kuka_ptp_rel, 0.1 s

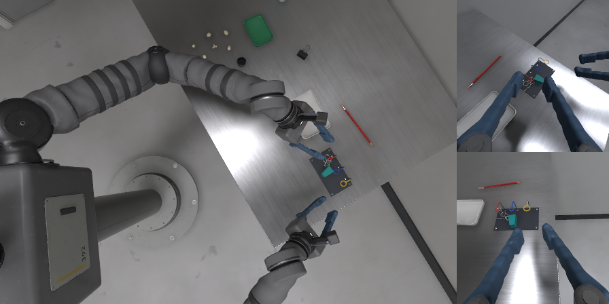R joints 63 28 -65 88 -152 63 10, 733 -40 100, 65 40 -64, 52 -85 0, 35. L joints 53 31 -38 91 -146 75 -22, 733 137 156, 64 -47 -61, -60 -80 -1, 38. Camera 465 86 988, 1 8 -100, 99 -12 0

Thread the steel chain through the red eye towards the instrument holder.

L: PTP_REL {A1 0.09, A2 0.69, A3 0.15, A4 0.93, A5 0.24, A6 0.54, A7 0.25}
